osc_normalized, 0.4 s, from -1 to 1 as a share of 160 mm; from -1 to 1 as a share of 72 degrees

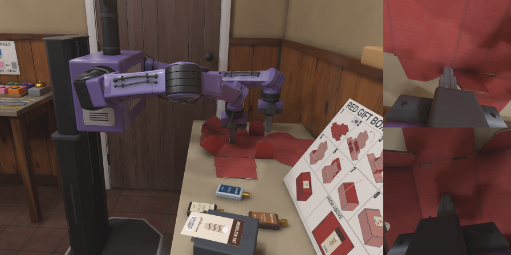R 503 13 798, 1 31 -95, 100 1 1, 0. L 656 104 815, 1 0 -100, -100 0 -1, 0. Base. Camera 416 -1096 1245, -6 94 -34, 100 7 2

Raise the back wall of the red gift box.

[0.000, 0.000, 0.000, 0.000, 0.000, 0.000, 1.00, -0.188, 0.011, 0.219, -0.002, -0.096, 0.001, 1.00, 0.000, 0.000, 0.000]
